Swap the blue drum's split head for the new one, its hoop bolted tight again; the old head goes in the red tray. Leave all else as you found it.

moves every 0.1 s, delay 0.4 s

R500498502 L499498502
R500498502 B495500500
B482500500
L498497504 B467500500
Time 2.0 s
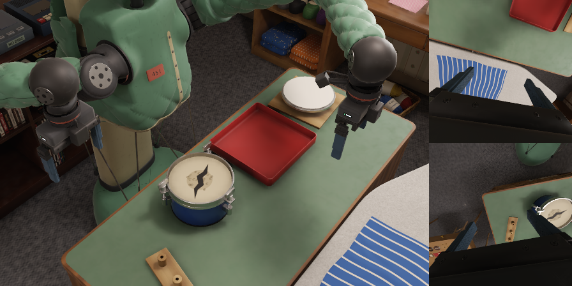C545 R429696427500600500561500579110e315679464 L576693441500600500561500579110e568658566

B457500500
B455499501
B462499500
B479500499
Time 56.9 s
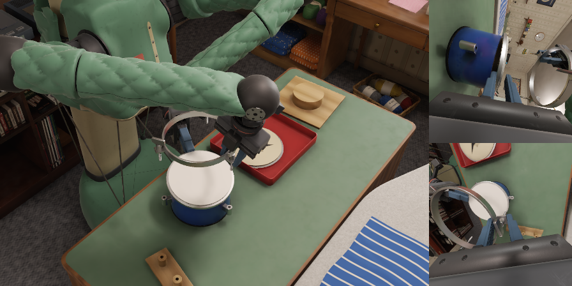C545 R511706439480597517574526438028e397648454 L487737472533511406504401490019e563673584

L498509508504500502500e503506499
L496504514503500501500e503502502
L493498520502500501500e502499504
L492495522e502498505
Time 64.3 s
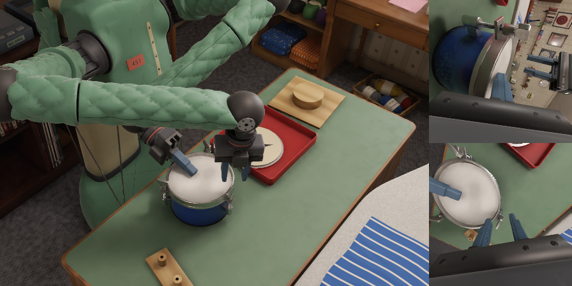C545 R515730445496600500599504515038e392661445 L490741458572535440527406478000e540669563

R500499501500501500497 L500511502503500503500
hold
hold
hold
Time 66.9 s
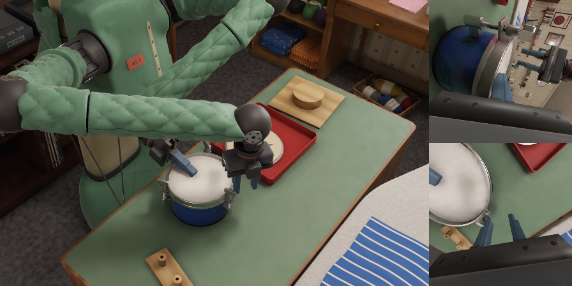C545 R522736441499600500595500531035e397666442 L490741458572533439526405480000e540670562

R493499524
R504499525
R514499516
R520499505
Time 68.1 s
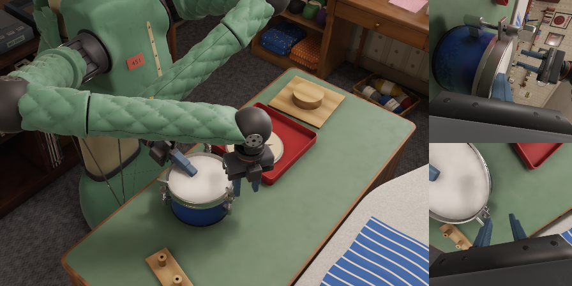C545 R522737439500600500595500531037e396666442 L490741458572533439526406480000e539670562

R502499525
R512499519
R519499507
R521499495
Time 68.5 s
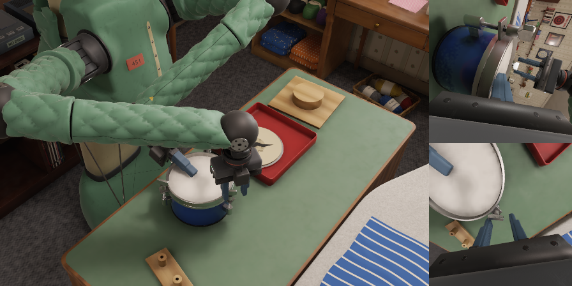C545 R514737438500600500595500531037e389668441 L490741458573533439525405480000e540669562

R515500483
R506499477e508510495
R494499478e496511494
R485499486e488509495
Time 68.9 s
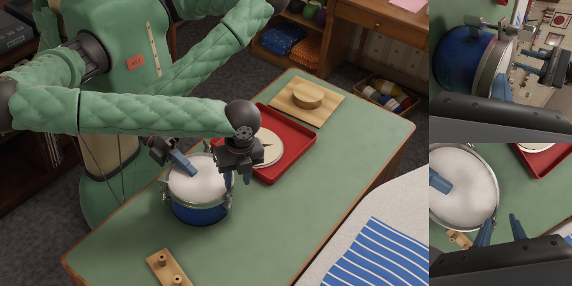C545 R518737445500600500595500531037e393665442 L490741458572533439526405480000e540670562

R480499499e484506496
R480499512
R488498522
R496498523
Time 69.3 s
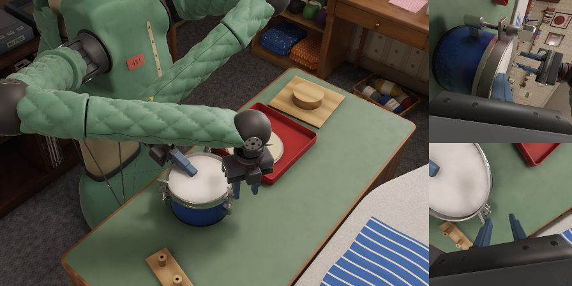C545 R521737437500600501595500531036e395667441 L490741458572533439526406480000e540670562

R498499506
R496500488
R496500487
hold
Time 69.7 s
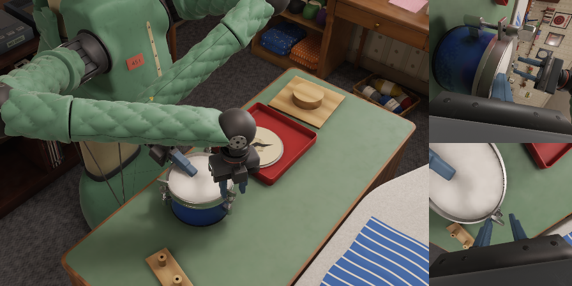C545 R514737441500600500595500531037e388667441 L490741458573533439525405480000e540669562

hold
hold
R500499501500500500463
hold
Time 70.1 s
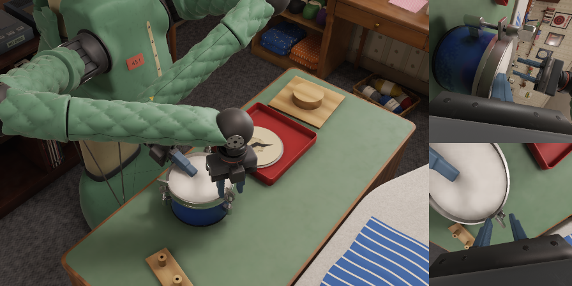C545 R512737439500600500595500531037e387668441 L490741458572533439526405480000e540669562

hold
hold
hold
hold
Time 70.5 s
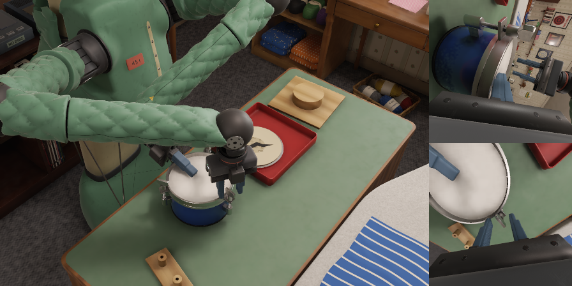C545 R512737439500600500595500531037e387668441 L490741458572533439526405480000e540669562

R500498501499509500500
R500498501499526500500e505497502
R500498501500537500500
R500498501500538500500
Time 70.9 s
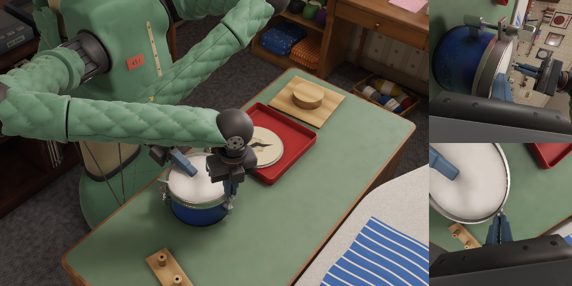C545 R512737439500600500595500531004e387668441 L490741458572533439526405480000e540669562

R500498501499534500500
R500498501500531500500e505494503
R500498501500528500500
R500498501500525500500
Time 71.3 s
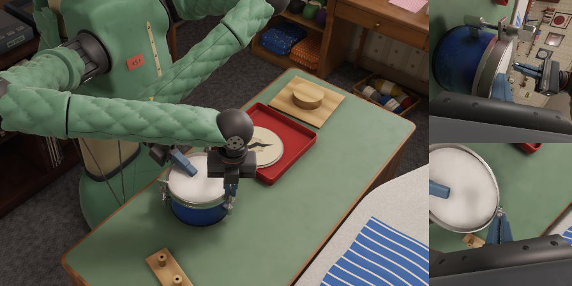C545 R512737439500600500600500492004e387666442 L490741458572533439526405480000e540670562

R500498501500520500500
R500498501500514500500
R500499501500500500500 L500499501500500500500
hold
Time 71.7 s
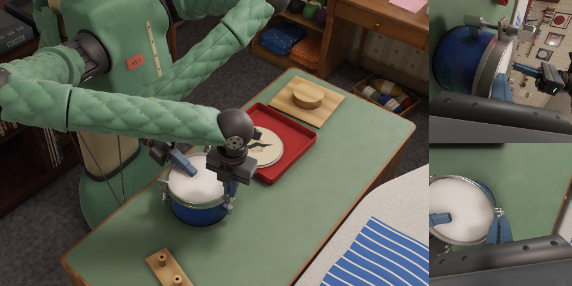C545 R512737439500600500588500453004e388661445 L490741458572533439526405480000e540669562

hold
hold
hold
R500499501500501500516
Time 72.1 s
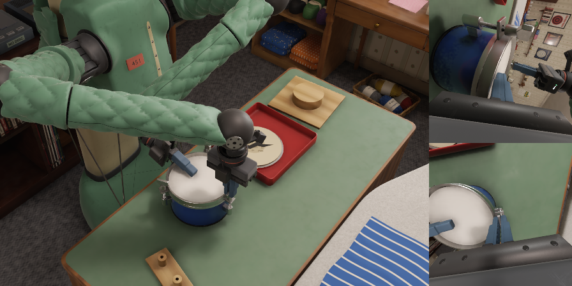C545 R512737439500600500580500441005e388659446 L490741458573531439524405481000e539669562

hold
hold
hold
hold
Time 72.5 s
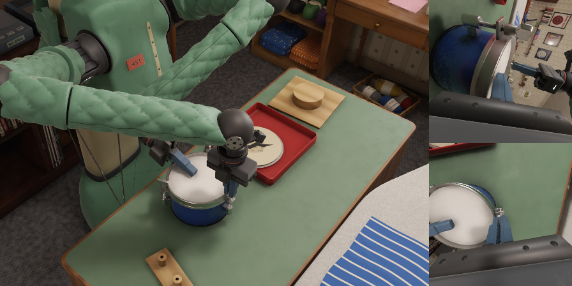C545 R512737439500600500581500441004e388659446 L490740458573532439525405480000e539669562

R498489502 L500506502502500502500
R495476502499501500506 L500512502504501504500
R480476504499507500500 L500513502504501504500
R461488507500514500505e464504500 L500512502
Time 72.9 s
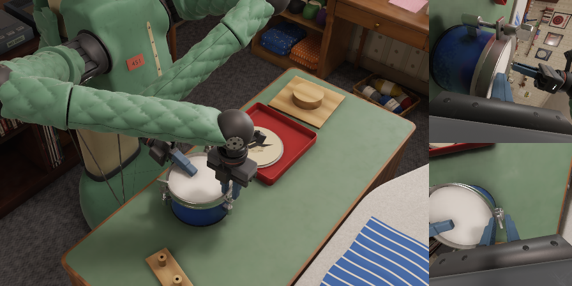C545 R513737439500600501581500441020e388659446 L490740458573532439525405480000e539669562

R449497508500517500500e453510499
R446499508500518500505e451512501
R451500509500518501500e455513501
R456503508500516501500
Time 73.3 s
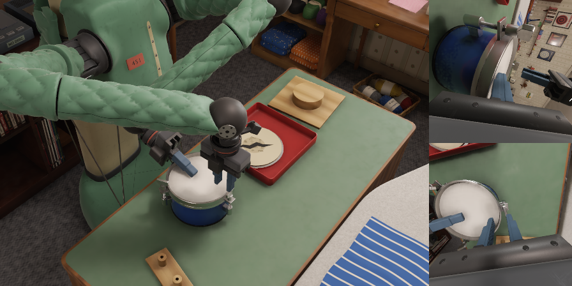C545 R509730440500600500578500437026e384656448 L490741458572534439527406479000e541670562

R470511506500510501500
R487518504
R498514502500501501500
hold
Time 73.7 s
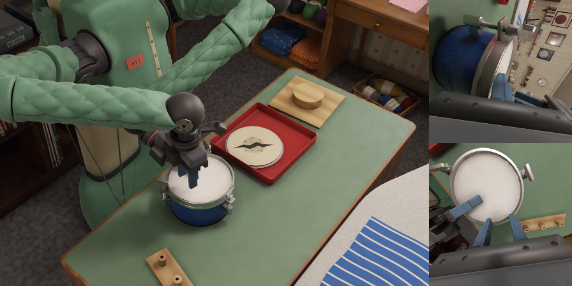C545 R484730444500600499556499417036e361661449 L490741458572534439526406479000e541670563

R500499501
L500511502
hold
hold
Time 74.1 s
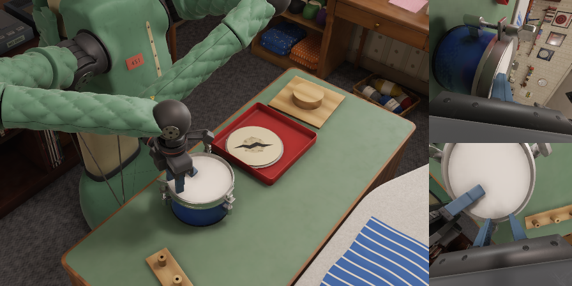C545 R479736444500600499550500414036e354665448 L490741458572534439526406479000e541670563

R500499500
hold
R501499500
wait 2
R497498492
R493498484501500499500
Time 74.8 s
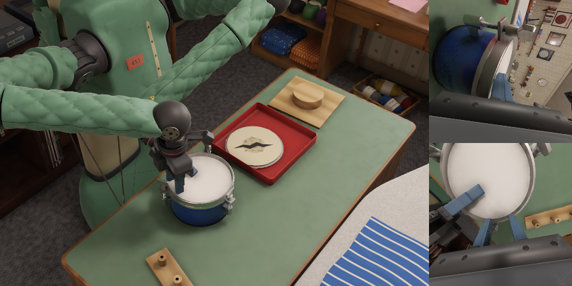C545 R479736444500600500550500414036e354665448 L490741458572534439526406479000e541670563

R486499483
R479499488500499500500
R477499499
R481498510
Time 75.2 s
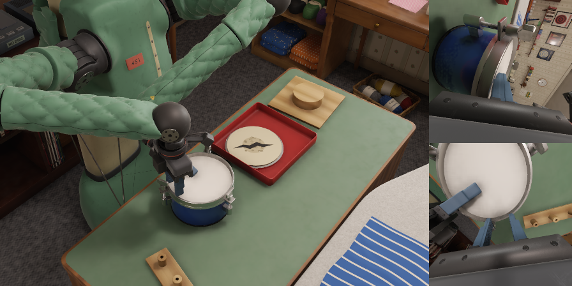C545 R478736442500600500550500414037e354665448 L490741458572534439526406479000e541670562

R492498519
R504499523e507497499
R516499519
R523499511
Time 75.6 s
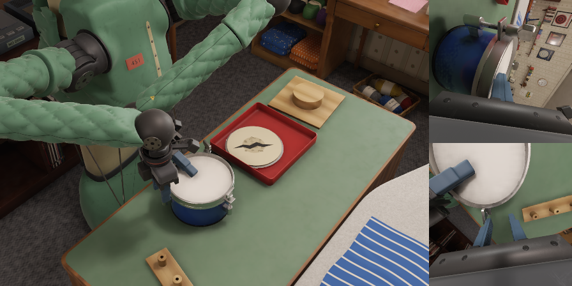C545 R470736438501600501551500414036e345671448 L490741458572534439526406479000e541670563

R522499499
R516499488
R503499481
R491499479
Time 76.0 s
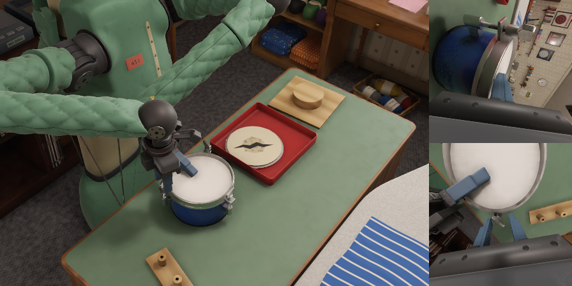C545 R473736446500600500551500414036e346670448 L490741458572534439526406479000e541670563

R481499486
R476499495
R479499508
R488499518e490509499
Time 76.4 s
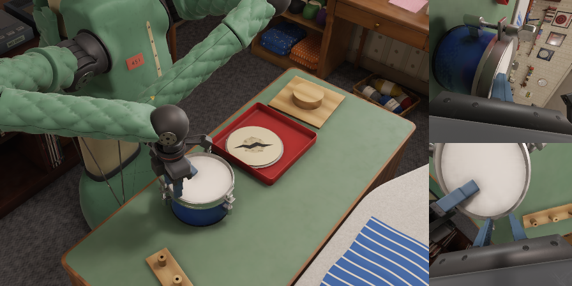C545 R477736440500600501551501414037e353666448 L490741458572534439526406479000e541670562

R502498522e504499499
R513499521
R521499513
R524499502
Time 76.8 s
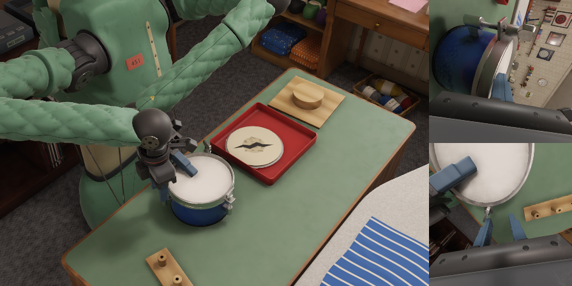C545 R469737440501600500551500414036e344672448 L490741458572534439526406479000e541670563

R517499490
R507499482
R493499480
R483499483
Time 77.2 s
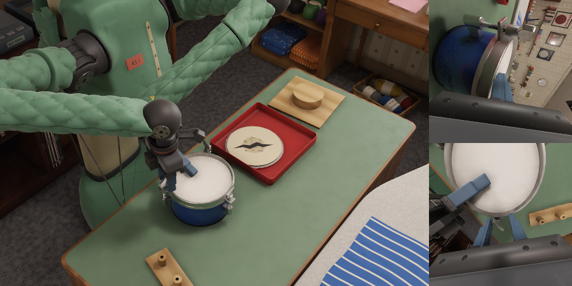C545 R475737446500600500551500414037e349668448 L490741458572534439526406479000e541670563

R477499493
R477499504
R487498515e489510499
R498498521
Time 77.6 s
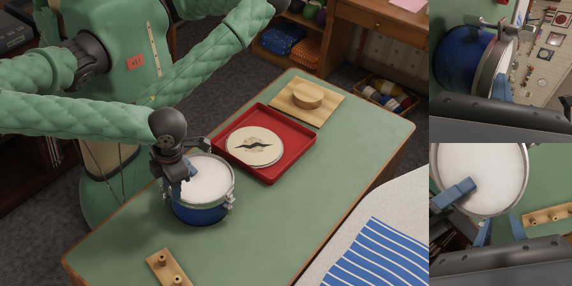C545 R476737439500600501551501414036e352667448 L490741458572534439526406479000e541670562

R510499521
R520499516
R523499506
R520499494
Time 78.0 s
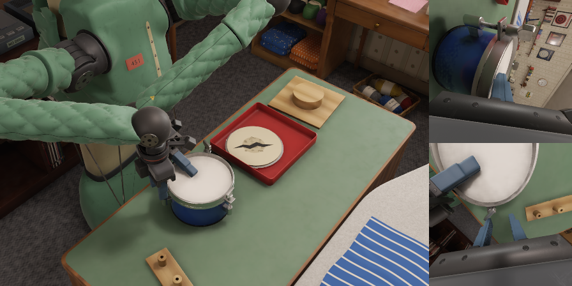C545 R469737440501600500551500414036e343673448 L490741458572534439526406479000e541670563

R508499484
R497499479
R486499482
R478499490
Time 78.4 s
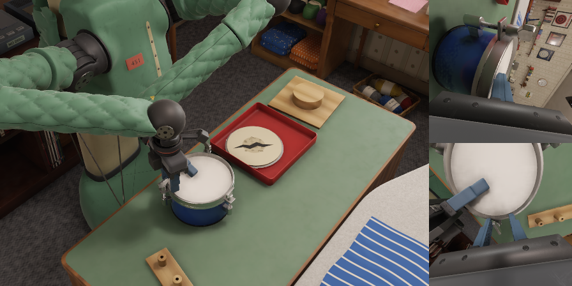C545 R476737445500600500551500414037e351667448 L490741458572534439526406479000e541670563

R477499501e477518498
R483499513e486514498
R495499520
R507498522
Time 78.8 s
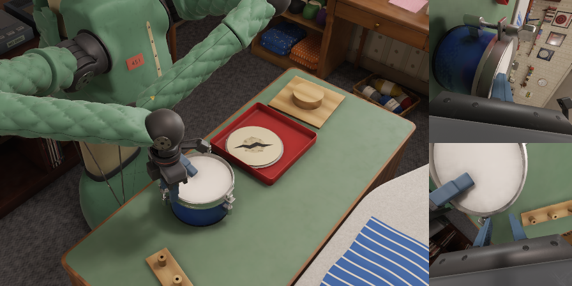C545 R474737438500600501551501414036e350668448 L490741458572534439526406479000e541670563

R518498517
R521499511
R504500505
R485500502
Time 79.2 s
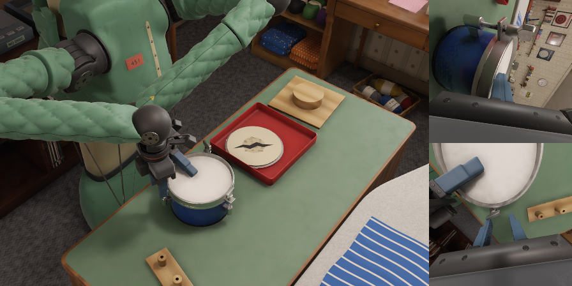C545 R469737443501600500551500414036e343673448 L490741458572534439526406479000e541670563

R484499501
hold
hold
R501499501
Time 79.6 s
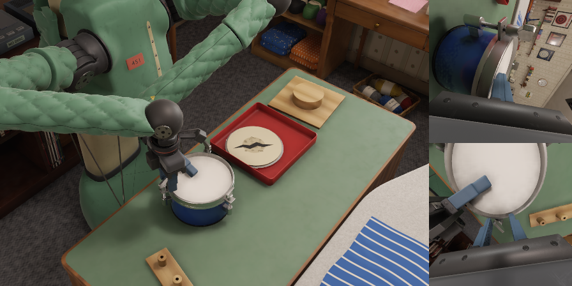C545 R474737447500600500551500414036e349668448 L490741458572534439527406479000e541670562

R500499501500500500464
hold
hold
hold
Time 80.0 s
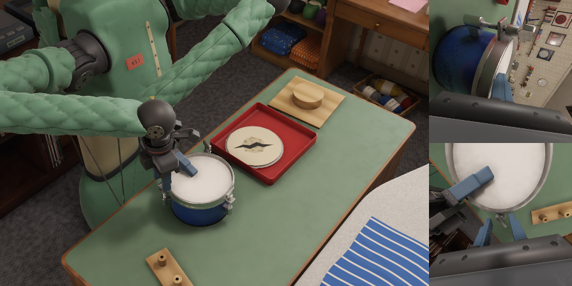C545 R471737447500600500551500414036e345670448 L490741458572534439526406479000e541670563

hold
R499499502
R499498502500503500500
R499498502500518500500
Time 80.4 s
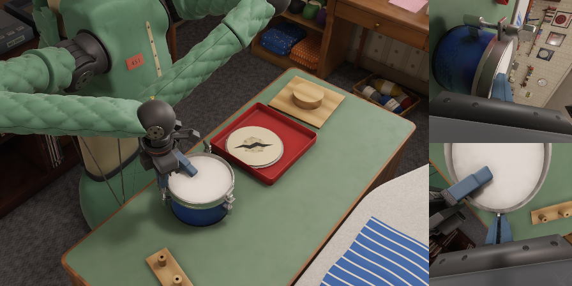C545 R471737446500600500551500414005e345670448 L490741458572533439526406479000e541670563

R499498502500533500500e503492503
R499498502500538500500
R499498502500536500500
R499498502500534500500
R499498502500529500500e504492504
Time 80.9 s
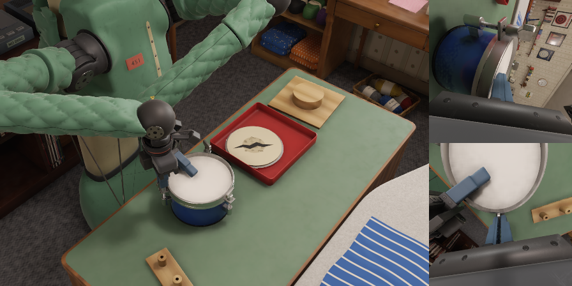C545 R471737446501600500541500409004e345669449 L490741458572534439526406479000e541670563

R499498502500526500500
R499498502500524500500
R499498502500518500500
R499498502500512500500
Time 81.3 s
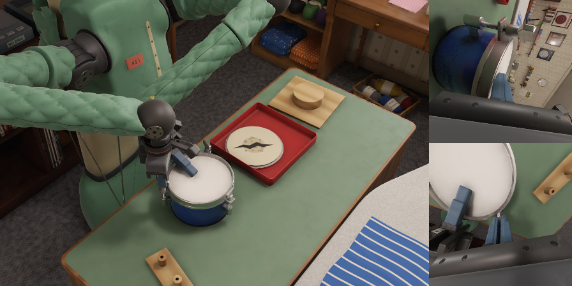C545 R471737446501600500494500400004e346664452 L490741458572534439526406479000e541670563

R500499501500498500500 L500499501500500500500
hold
hold
hold
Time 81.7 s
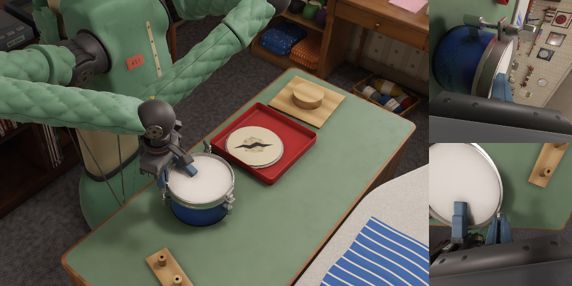C545 R471737446501600499458500409005e346660454 L490741458572534439526406479000e541670563

hold
R500499501500501500516
hold
hold
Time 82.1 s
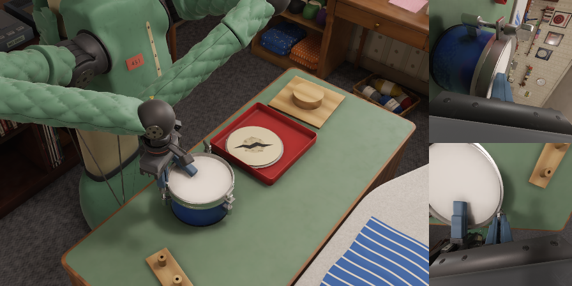C545 R471737446501600500461500408004e346661454 L490740458572532439525405480000e540670563

hold
R500494502 L500504502501500501500
R501482503 L500509502503500502500
R506474509499499500509 L500513502504500503500
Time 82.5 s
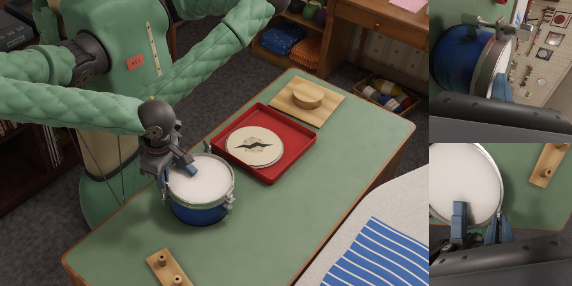C545 R471737446501600500461500408008e346661454 L490740458572533439526405480000e541670563

R520479523499495500500
R531489536500491501507
R534495542501489501500e540481501
R529498544501489500500e535486501
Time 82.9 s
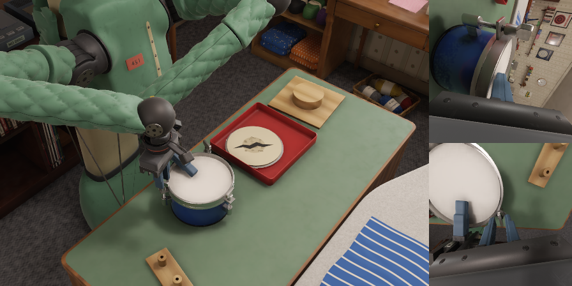C545 R471734446501600500460500408020e346659455 L490741458572533439526406479000e541670563

R523500548500490500500e532486503 L500511502
R519502550500491499500
R515506545501491499500
R512510537501493500500
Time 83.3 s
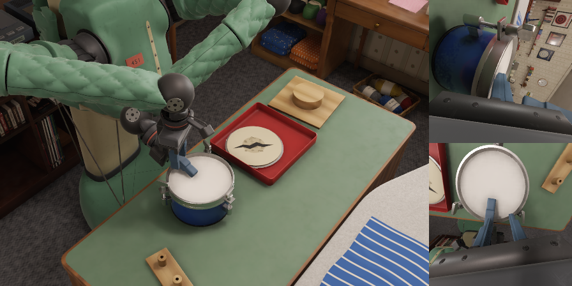C545 R482728460500600499471499404036e359649457 L490741458572534439526406479000e541670562

R507516521500496500500
R502517508
R499510502
hold
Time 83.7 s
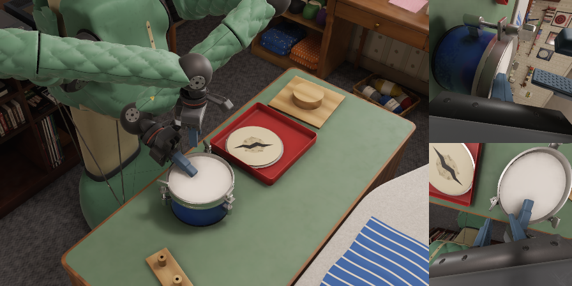C545 R491730480500600499485499401036e371642460 L490741458572533439526406479000e541671562

hold
R506499507501500500500e509510491
R508499509e511511490
R505499505
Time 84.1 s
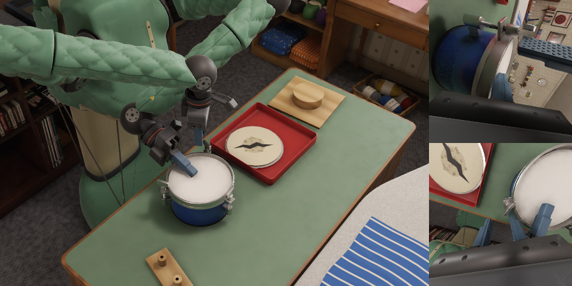C545 R493736485500600499488499401036e376641460 L490741458572533439526406479000e541670562

hold
hold
R501498501500506500500e502508492
R501498501500512500500e502512489
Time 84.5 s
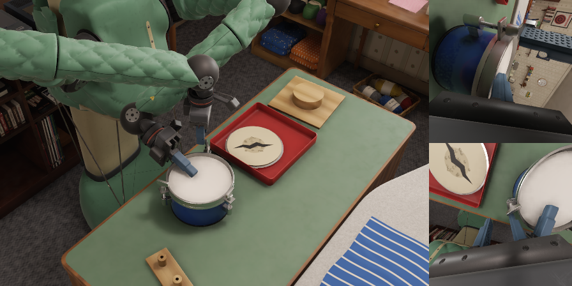C545 R495736487500600500488500401036e378643458 L490741458572533439526406479000e541671562

R501499501500515500500e503507494
R501499501499515500500
R502499501499515500500e504497502
R503499502500514500500e505505495
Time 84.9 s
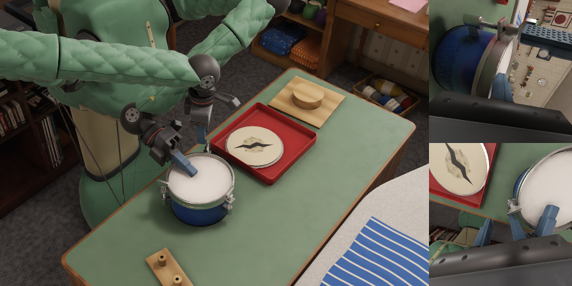C545 R495736487500600500485500401036e379644457 L490741458572533439526406479000e541671562

R511499504500508500500e513511490
R519499505e522507493
R522499498e523504496
R521499489e518512490
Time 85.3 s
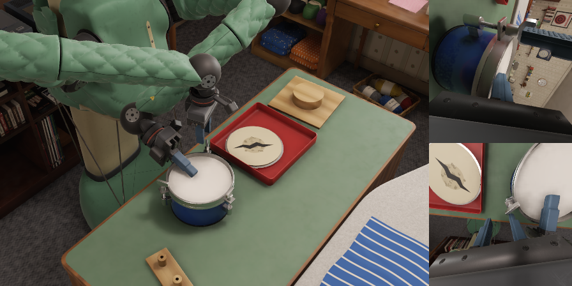C545 R496736487500600500463500407036e379644457 L490741458572533439526406479000e541671562

R511499483e506522482
R499500481500500499500e494521484
R487499486e484514491
R479499495e479510494
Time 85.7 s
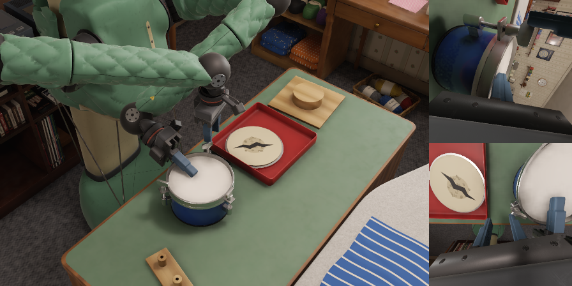C545 R502736487500600500456500410036e386646455 L490741458572533439526406479000e541671562

R477499507e482506497
R480499517e489502500
R492499521
R506499520
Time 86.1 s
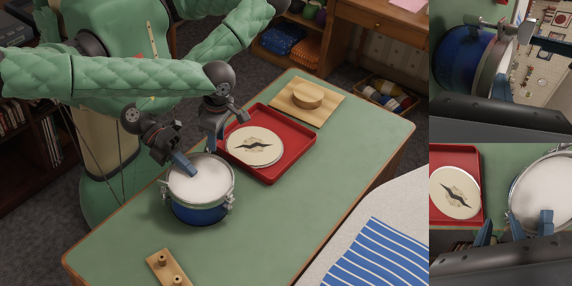C545 R504736480500600500456500410036e384653450 L490741458572533439526406479000e541670562

R517499514
R524499505
R522499492
R516499483e511509494
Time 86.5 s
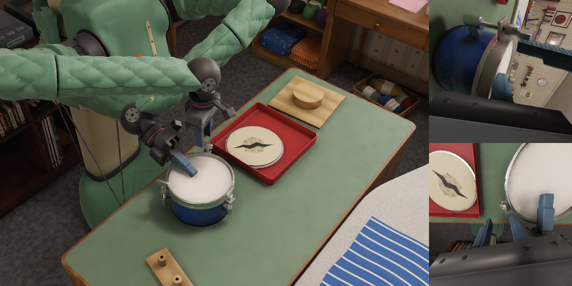C545 R496736484501600500456500410036e378653450 L490741458572533439526406479000e541670562

R503499481
R490499484
R481499492
R476499502
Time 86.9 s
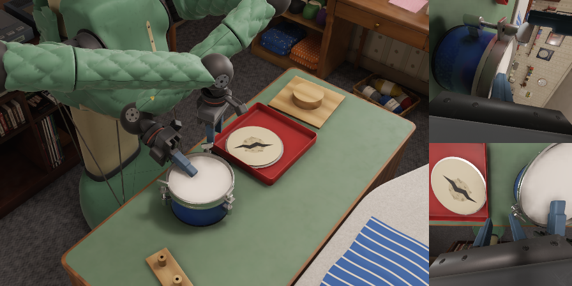C545 R504736486500600500456500410036e387650452 L490741458572533439526406479000e541671562

R480499514
R487499521e497501499
R502499521
R513500516
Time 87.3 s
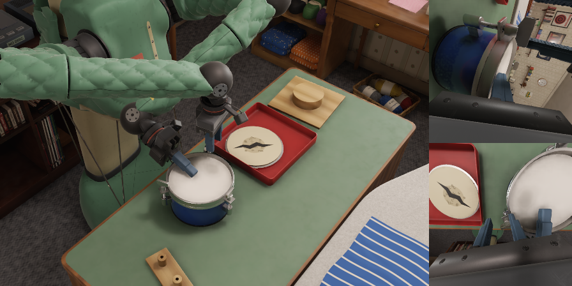C545 R501736480501600500456500410036e382653450 L490741458572533439526406479000e541671562

R522499506
R524499496
R517499486
R508499480
